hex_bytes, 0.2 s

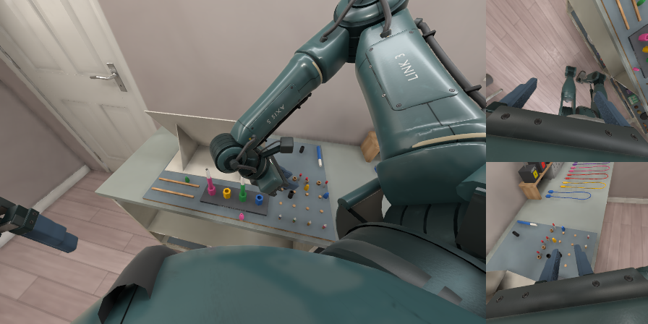R 126 346 266, 74 64 18, 24 0 -97, 28. L -302 244 50, 0 100 0, 89 0 45, 110. Base. Head -27 46. Camera 556, 0 72 69, 100 0 0

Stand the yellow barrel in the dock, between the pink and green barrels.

800800800800800800BDC8008008008008008000007FF8F46FB800800
